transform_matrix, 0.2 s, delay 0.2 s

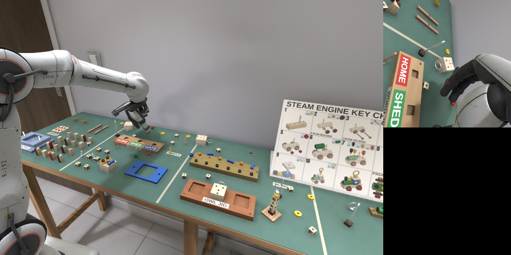R 684 -30 80, 30 -22 -93, 61 80 0, 58, tips 21 27 177, 34 106 178, 9 106 178, -14 57 94, -30 55 85. Camera -124 -455 530, 87 19 -45, 23 -97 2
matrix: -0.738 0.605 0.297 0.684 0.563 0.796 -0.222 -0.030 -0.371 0.003 -0.929 0.080; gripper: 0.058; thumb: 0.021 0.027 0.177; index: 0.034 0.106 0.178; middle: 0.009 0.106 0.178; ring: -0.014 0.057 0.094; little: -0.030 0.055 0.085

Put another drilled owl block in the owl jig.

matrix: -0.926 0.151 0.347 0.743 0.148 0.988 -0.034 0.048 -0.348 0.020 -0.937 0.078; thumb: 0.022 0.026 0.177
